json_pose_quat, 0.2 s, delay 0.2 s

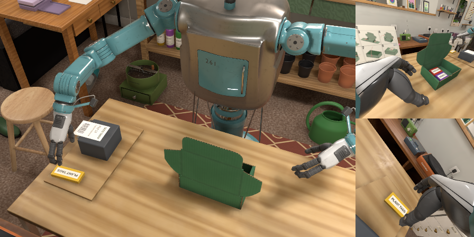R 683 -355 844, 2 -10 -99, 98 18 0, 86, tips 15 -4 124, 21 97 126, 4 97 125. L 449 365 877, -15 -69 -71, -98 21 0, 75, tips 15 -2 124, 21 -92 126, 4 -92 125. Base. Camera 1248 335 1728, -66 -32 -68, -42 91 -2
{"right": {"position": [0.683, -0.355, 0.844], "rotation": [0.038, 0.640, 0.767, -0.033], "gripper": 0.086, "thumb": [0.015, -0.004, 0.124], "index": [0.021, 0.097, 0.126], "middle": [0.004, 0.097, 0.125]}, "left": {"position": [0.449, 0.365, 0.877], "rotation": [0.298, 0.581, -0.719, 0.240], "gripper": 0.075, "thumb": [0.015, -0.002, 0.124], "index": [0.021, -0.092, 0.126], "middle": [0.004, -0.092, 0.125]}, "base": [0.000, 0.000, 0.000]}

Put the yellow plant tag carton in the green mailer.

{"right": {"position": [0.702, -0.381, 0.843], "rotation": [0.039, 0.669, 0.742, -0.034], "gripper": 0.085, "index": [0.021, 0.097, 0.125]}, "left": {"thumb": [0.015, -0.002, 0.125], "middle": [0.004, -0.093, 0.125]}}
